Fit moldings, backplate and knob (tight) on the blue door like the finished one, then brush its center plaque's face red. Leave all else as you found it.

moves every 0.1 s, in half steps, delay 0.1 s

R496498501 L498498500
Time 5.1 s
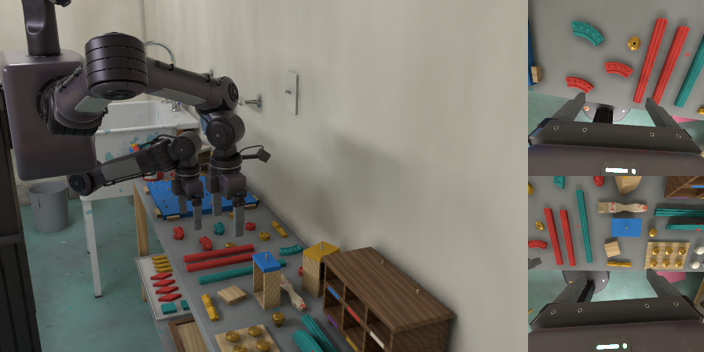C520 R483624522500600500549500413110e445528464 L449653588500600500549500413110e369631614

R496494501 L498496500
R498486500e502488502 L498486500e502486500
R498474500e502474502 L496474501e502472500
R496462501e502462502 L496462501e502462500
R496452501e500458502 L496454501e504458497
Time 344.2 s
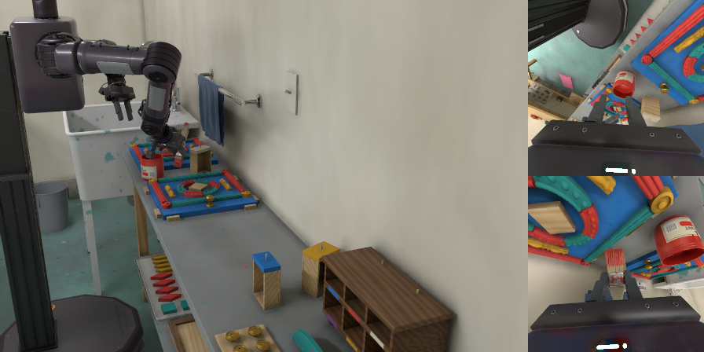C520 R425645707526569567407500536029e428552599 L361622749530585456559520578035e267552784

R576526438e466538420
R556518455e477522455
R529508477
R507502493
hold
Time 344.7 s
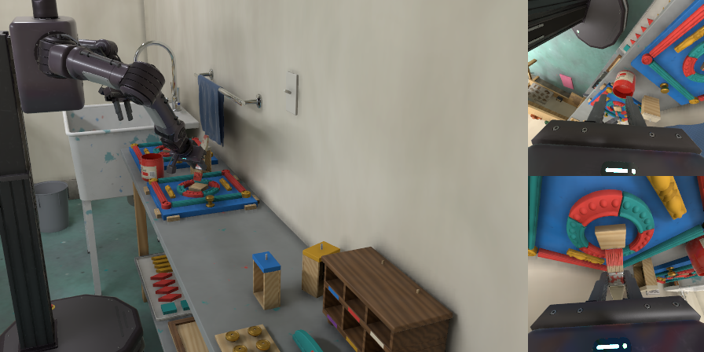C520 R440651695526569567407500536029e422557587 L361622749530585456559520578035e267552784

hold
R514508510
R527518518
R520522513
R507518505
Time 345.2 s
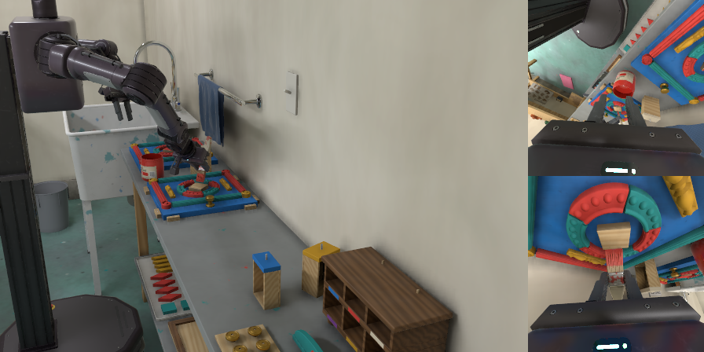C520 R443653697526569567407500536029e424558590 L361622749530585456559520578035e267552784

R500508500
hold
hold
hold
R494502485
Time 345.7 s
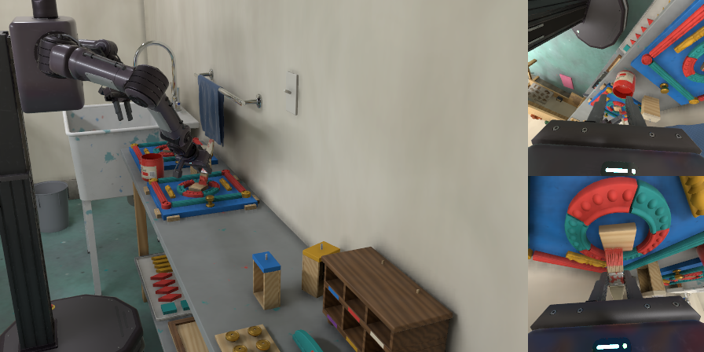C520 R444655698526569567407500536029e424560592 L361622749530585456559520578035e267552784

R488504472
R484504462
R484504462
R496504488e492512489
R507504521e504518516
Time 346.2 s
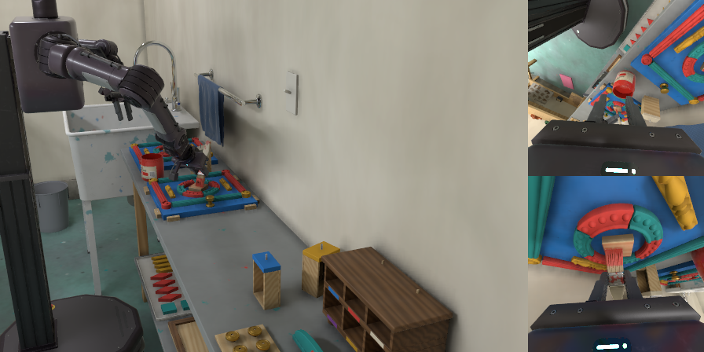C520 R442655692526569568407500536029e421560586 L361622749530585456559520578035e267553784

R516504538
R514502538
R501502508
R490502475
R483502456
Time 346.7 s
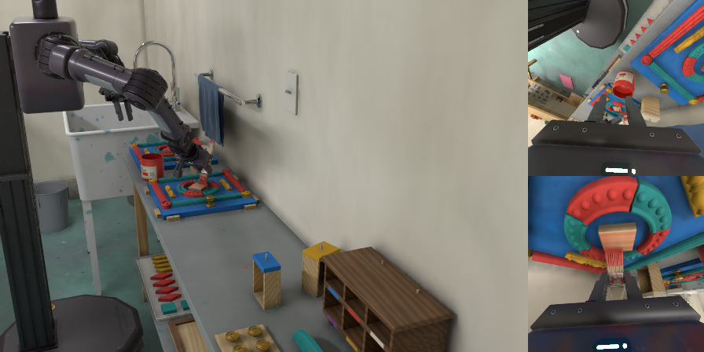C520 R444656699526569567407500536029e423562590 L361623749529585456559520578035e267553784

R484502458
R496504488
R507504523
R516502540
R512502541
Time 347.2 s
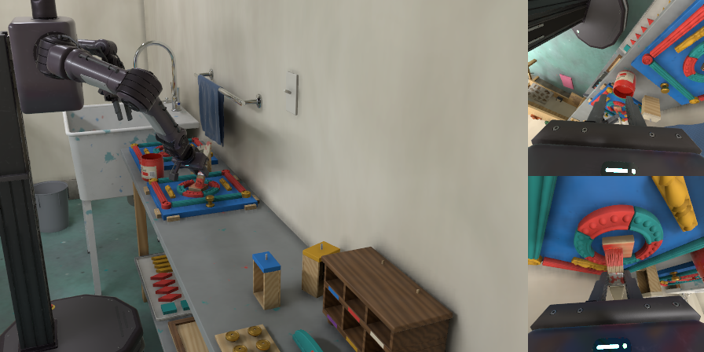C520 R443656695526569567407500536029e422562589 L361622749530585456559520578035e267553784

R493502531
R472502514
R468502491
R475504467
R481504456
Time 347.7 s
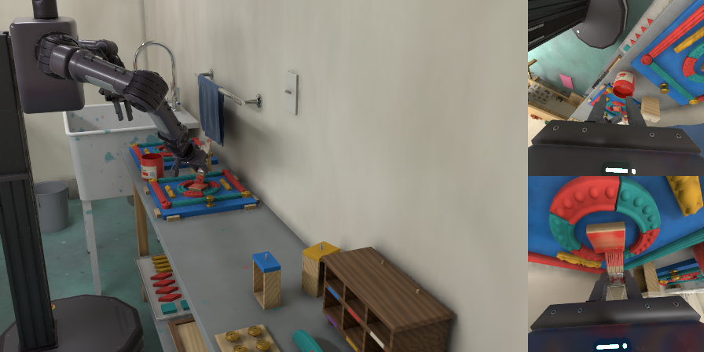C520 R440656699526569567407500536029e422563589 L361623749530585456559520578035e267553784

R484504460
R497504490
R507504521
R516504538
R515504536500502500500
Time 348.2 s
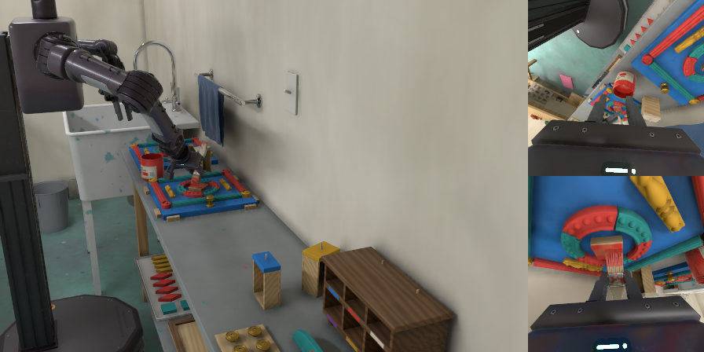C520 R439656697526570567407500536029e422563590 L361622749530585456559520578035e267553784

R503502508
R490502475e496492486
R484502458
R484504458
R494504489
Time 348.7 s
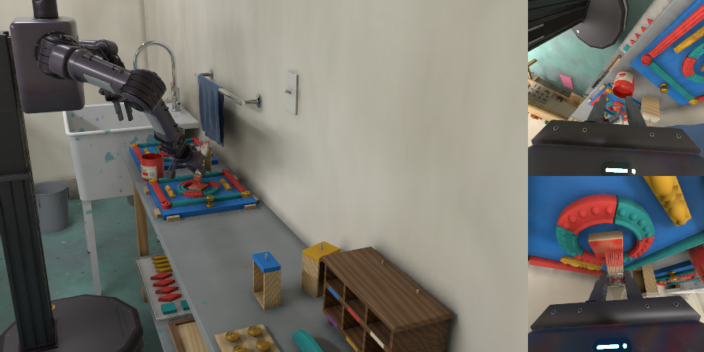C520 R438656695527569567407500537029e421562587 L361622749530585456559520578035e267553784

R507504521
R514502536
R513500532
R507490517
R501480504
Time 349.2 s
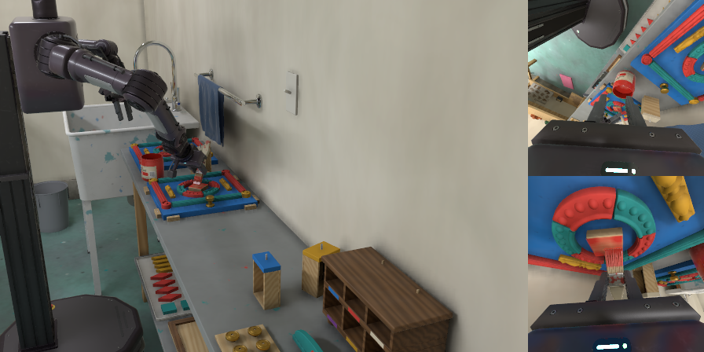C520 R440656700526570567407500537029e423563592 L361623749530585456559520578035e267553784

R498470498
R498470498
R500482498
hold
hold
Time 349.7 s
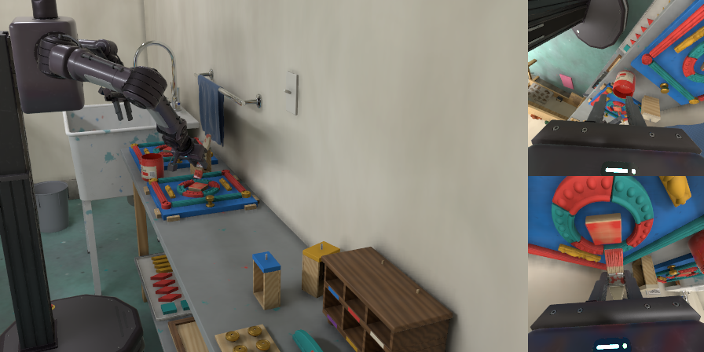C520 R440651701527570567407500537029e423560590 L361622749530585456559520578035e267553784

hold
hold
hold
R500498498
hold
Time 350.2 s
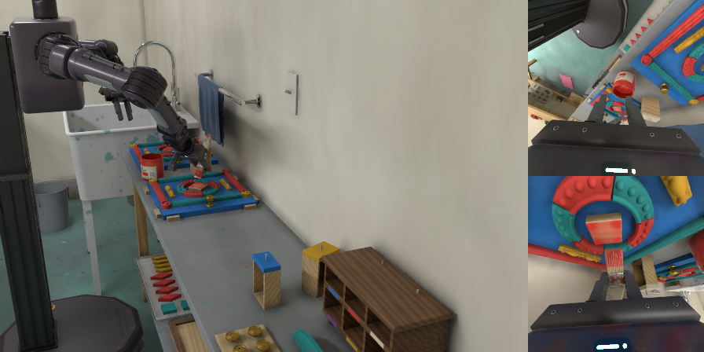C520 R440651701527570567407500537029e423560590 L361622749530585456559520578035e267553784

hold
R500498498
hold
hold
R515514494
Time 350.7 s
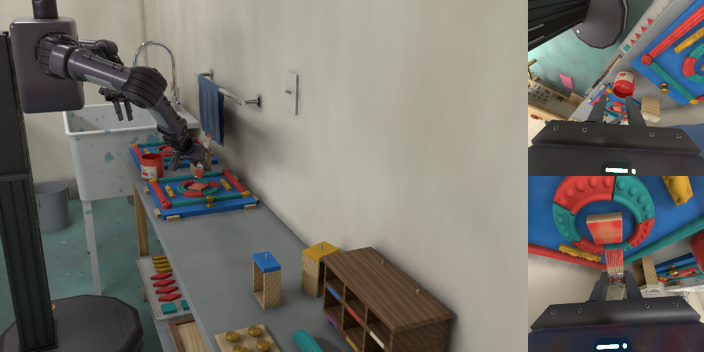C520 R441651701527570567407500537029e423560590 L361622749530585456559520578035e267553784

R529528492
R521528493
R507522495
hold
R498504498
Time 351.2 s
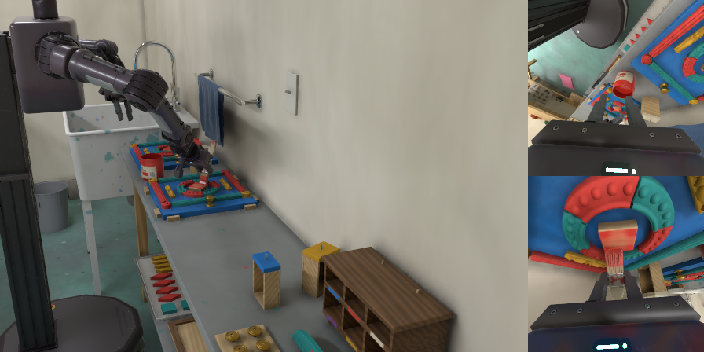C520 R445656700527569567407500537029e423563592 L361622749530585456559520578035e267553784

hold
hold
R492502485
R487502470
R484502460
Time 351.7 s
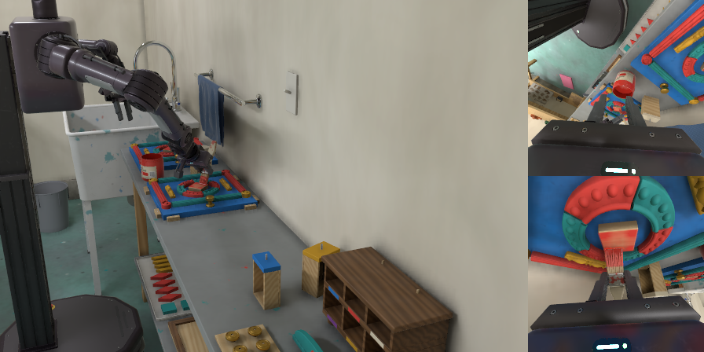C520 R445656698527569567407500537029e422562589 L361623749530585456559520578035e267553784

R484502462
R495502491
R507502521
R514502538
R514502536
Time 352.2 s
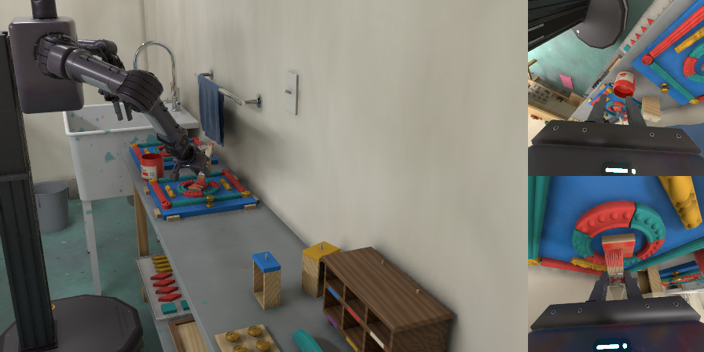C520 R444656695527569567407500537029e422562588 L360622748530585456559520578035e267553784

R501502506e506498511
R488502473
R481502456
R484502458
R496502488
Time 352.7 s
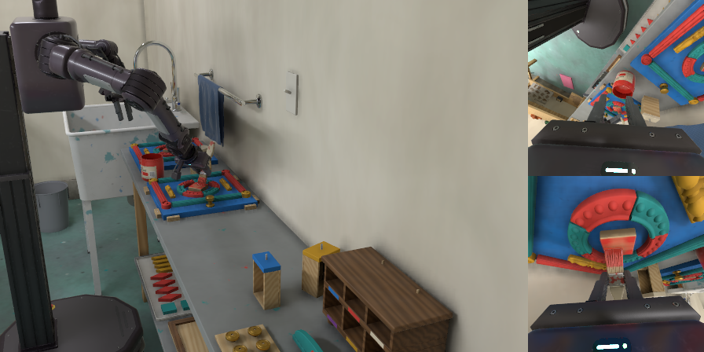C520 R443656696527569567407500537029e422562588 L361623749530585456559520578035e267553784

R507504521
R514504538
R512502541
R492502529
R472502514
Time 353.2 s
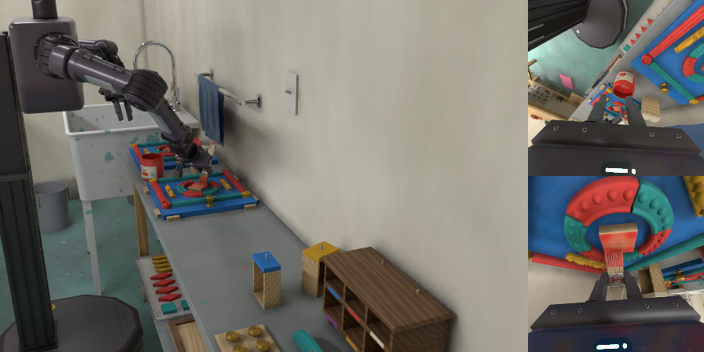C520 R445656700526570567407500537029e424563592 L361623749530585456559520578035e267553784

R468502489
R473502468
R479504457
R484504460
R496504488
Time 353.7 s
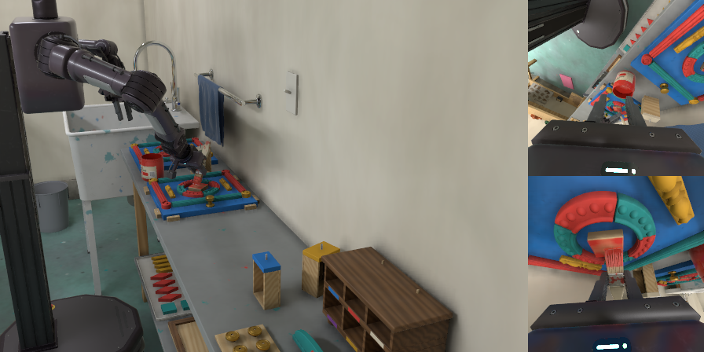C520 R439656696527569567407500537029e421563587 L361622749530585456559520578035e267553784

R509504519
R516502538
R514502536
R501502506
R490502473e496492486
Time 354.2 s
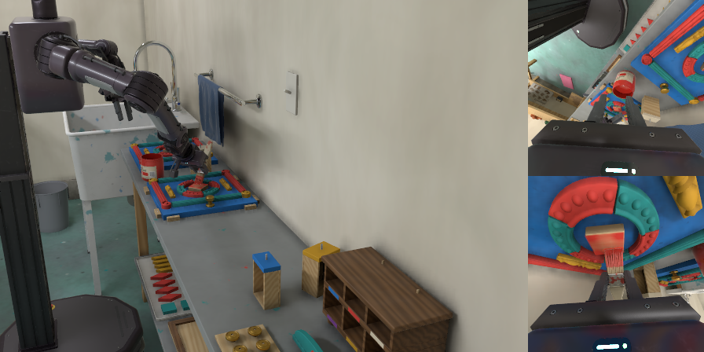C520 R441657702526570567407500537029e423564593 L361623749530585456559520578035e267553784

R483502456e490490471
R484504458
R494504489
R507504519
R513502534
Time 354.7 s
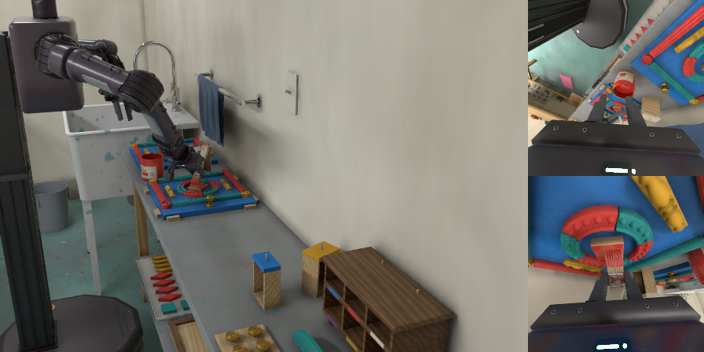C520 R439657696526569567407500537029e422563590 L360622748530585456559520578035e267553784

R511500531
R507490517
R500478502
R499470496
R497472496
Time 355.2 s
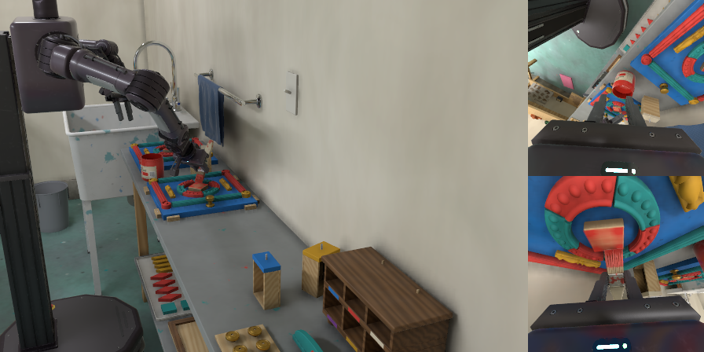C520 R441654702526570567407500537029e424562592 L361623749530585456559520578035e267553784

R500482498
hold
R500498500
hold
R499496496500502500500
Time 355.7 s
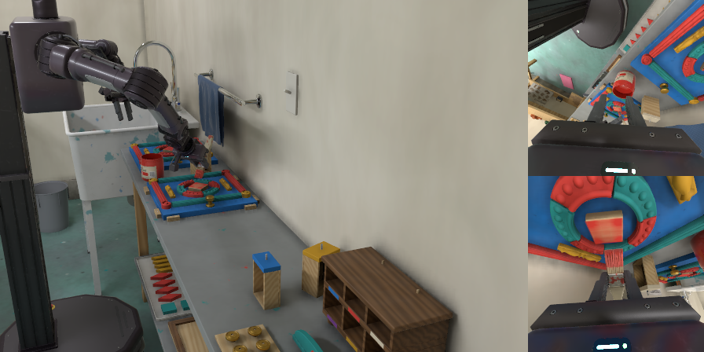C520 R441651702527570567407500537029e423561591 L361623749530585456559520578035e267553784

R509486480499514504500
R520474461497530509500
R530464443498544512500
R537456434498552514500
R540452429498556516500e487470470
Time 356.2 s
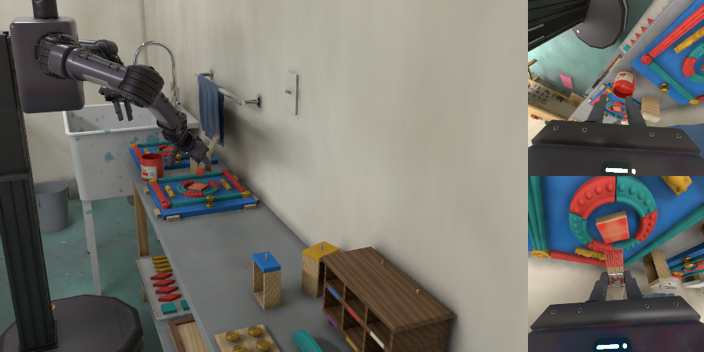C520 R445646694535572559417495555029e421558586 L361623749530585456559520578035e267553784

R540452429499556518500
R538452430501556518500
R536454428503556518500
R536456432505556518500
R533462434505556518500
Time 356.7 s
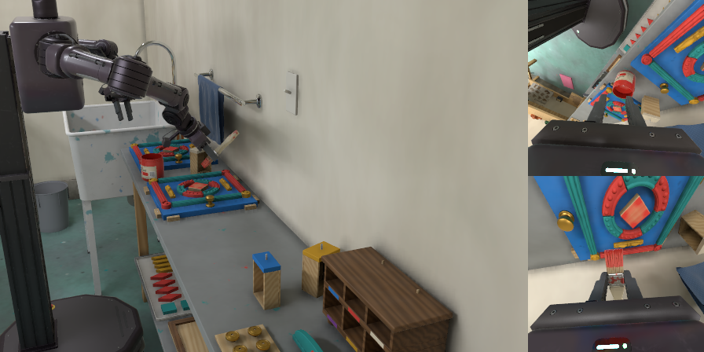C520 R456633675548579537458484589029e417551577 L361623749530585456559520578035e267552784

R530472441503554520500
R526482446504552524500
R521492452504550526500
R516502459504548526500e515490520
R513512468504548526500e518494528
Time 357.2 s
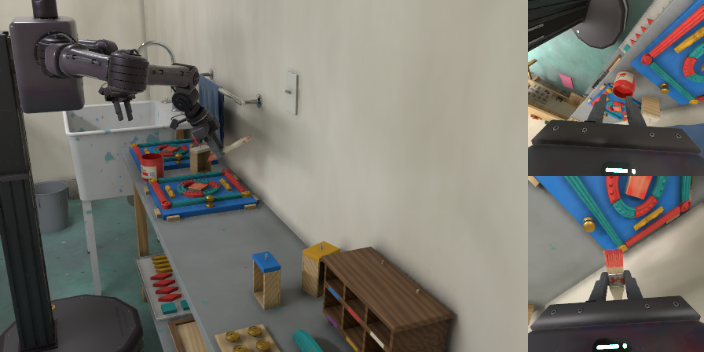C520 R464627660545588517510476597029e417549577 L361622749530585456559520578035e267552784

R510520474502548526500e523500531
R505530479502548526500
R504536485500548526500
R502538490500548526500
R501540492502550526500
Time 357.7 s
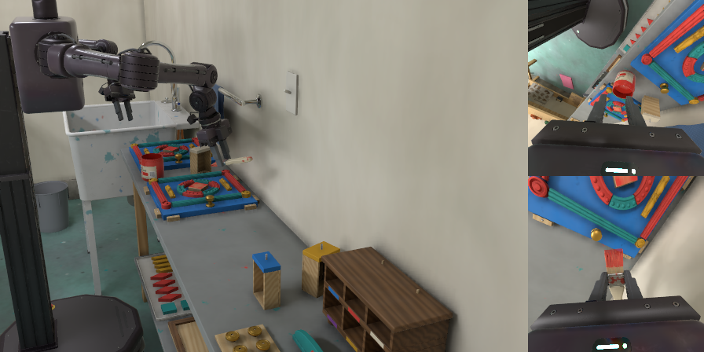C520 R467635653523597501561485578029e424550588 L361622749530585456559520578035e267553784

R499540492506550525500
R499538494508548525500
R499530496507538521500
R499520496506528513500
R500510498505516505500
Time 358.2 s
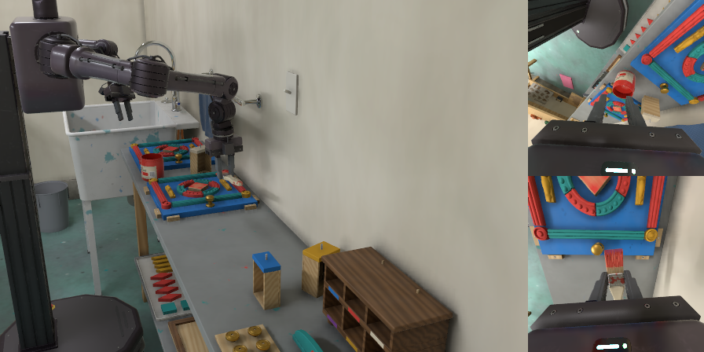C520 R468645652500600501589499545029e426555594 L361622749530585456559520578035e266553784

hold
R498498498500500500500
hold
hold
B500495500
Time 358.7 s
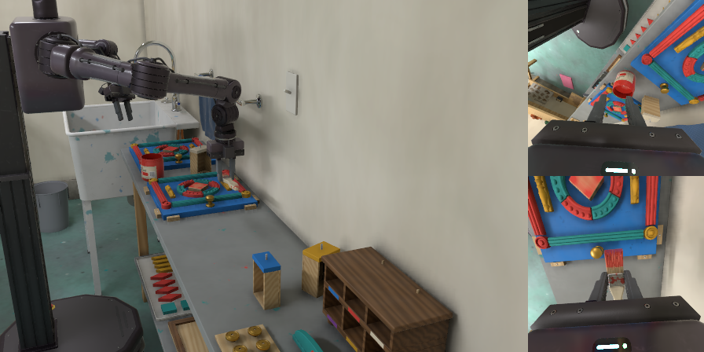C520 R468646652499600503591500540029e426556594 L361622749530585456559520578035e266553784

B500486500
B500475500
B500466500
B500457500
B500451500
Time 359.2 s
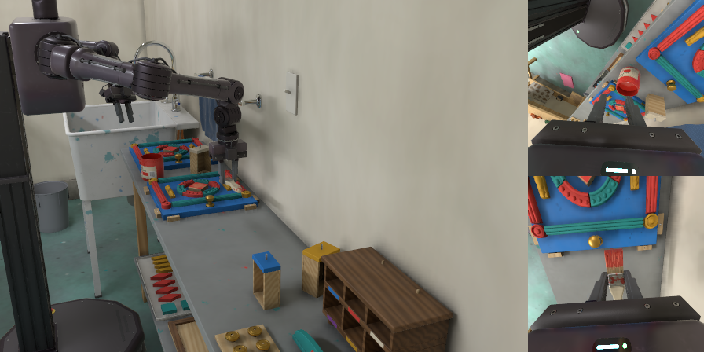C520 R471646643499600502591500541029e429556585 L364623741530585456559520578035e271553775

B500445500
B500441500
B500438500
B500437500
B500438500
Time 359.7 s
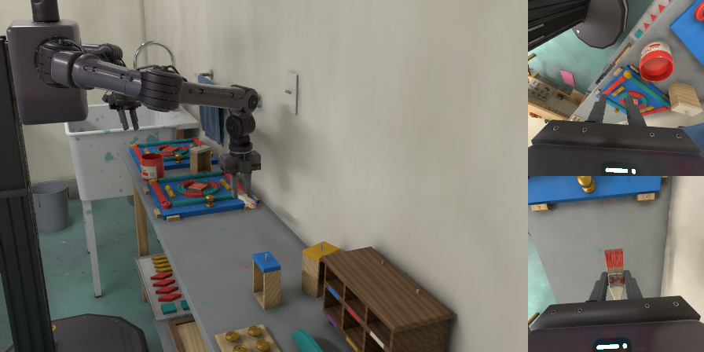C520 R484646615499600502591500541029e442556557 L377623712530585456559520578035e283553746

B500440500
B499443499
B499448500
B500456500
B501463500
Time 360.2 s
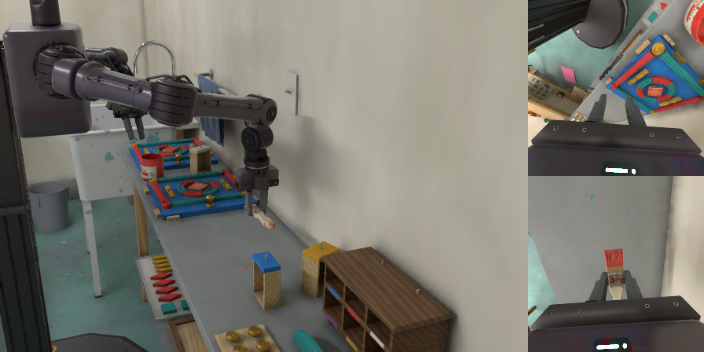C520 R498646582499600503591500541029e456556523 L391622679529585456559520579035e297553712

B500472500
B500481500
B500491500
hold
hold
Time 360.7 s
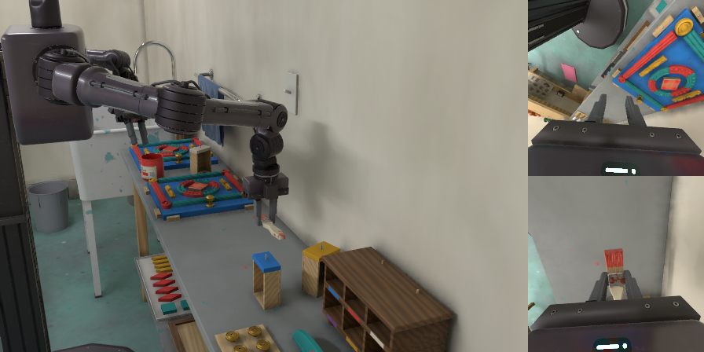C520 R503646572499600503591500541029e460556515 L396622669529585456559520578035e301553704

hold
hold
L499498496
hold
hold
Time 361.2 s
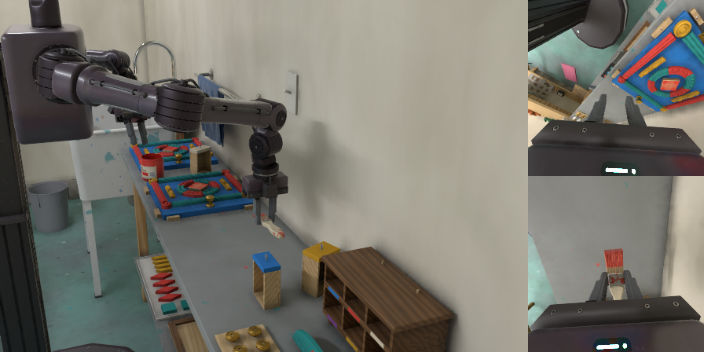C520 R502646572499600503591500541029e460556515 L395622669530585456559520578035e301553704

hold
R507522481
R516550459
R523572440
R526578433
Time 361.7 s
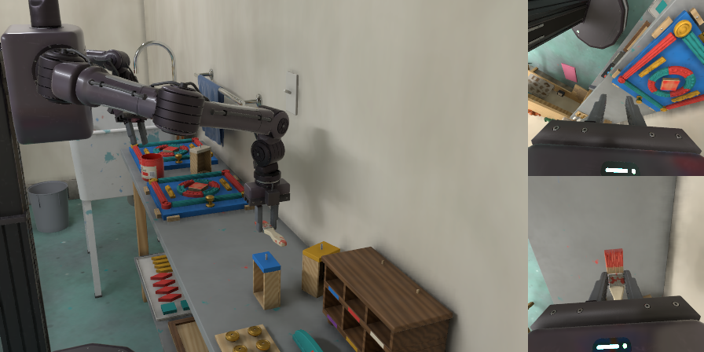C520 R504651568499600502591500541029e459558514 L395623670530585456559520578035e301553704

R524568442
R516548459
R507524479
hold
hold
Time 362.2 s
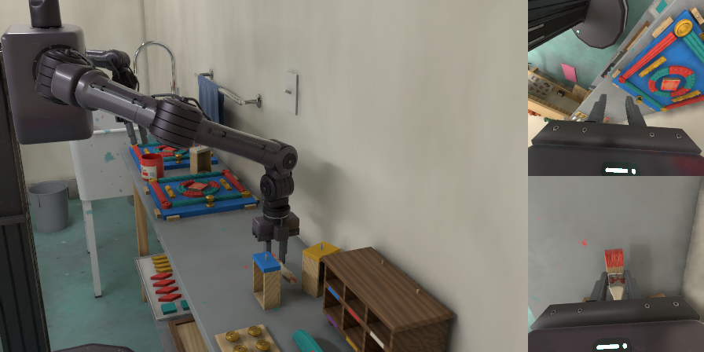C520 R510667555499600503591500541029e458564513 L395622669530585456559520578035e301553704

hold
hold
hold
hold
R498498500
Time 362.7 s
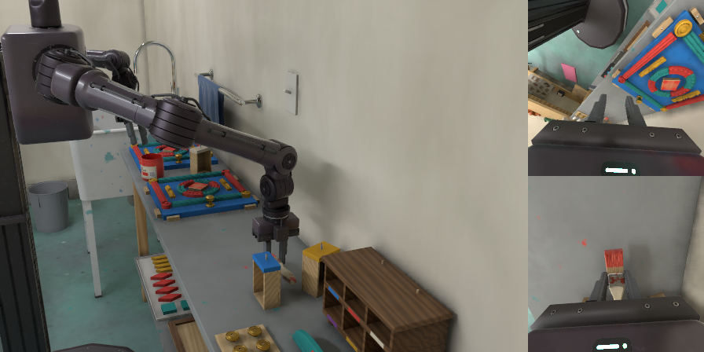C520 R510667555499600503591500541029e458563513 L395622669530585456559520578035e301553704

hold
hold
hold
R506510485500502500500
R510520470500504500500
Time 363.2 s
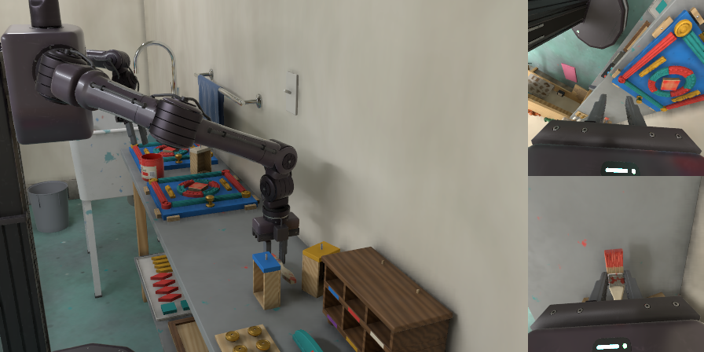C520 R510667555499600503591500540029e458564514 L395622669530585456559520578035e301553704

R509524468
R508524474500502500500
R504520485
R499512494
R498504498
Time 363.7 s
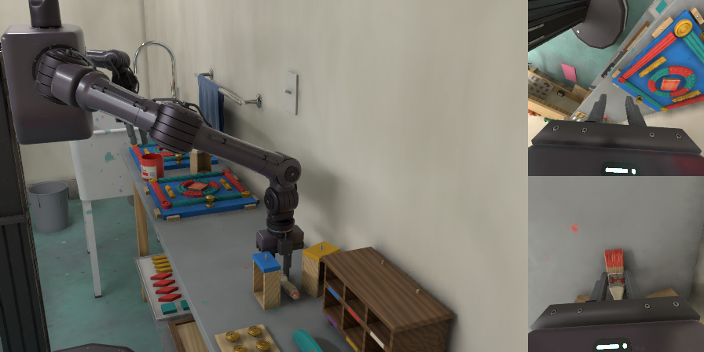C520 R512674549499600503592500538029e458567515 L395622669530585456559520578035e301553704

R498500498
hold
hold
R498500498500500500510
hold
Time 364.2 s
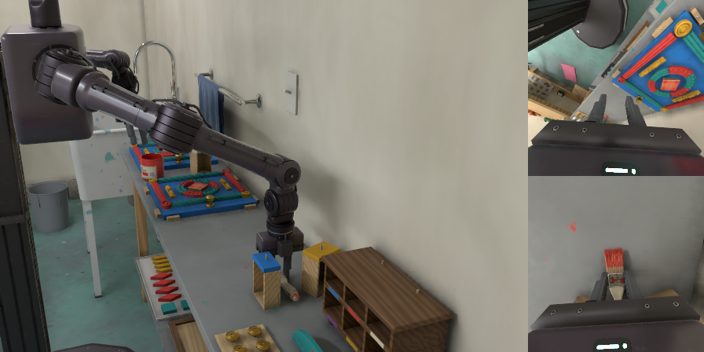C520 R512674549499600503592500538029e458567515 L395622669530585456559520578035e301553704

hold
hold
hold
hold
R498484500
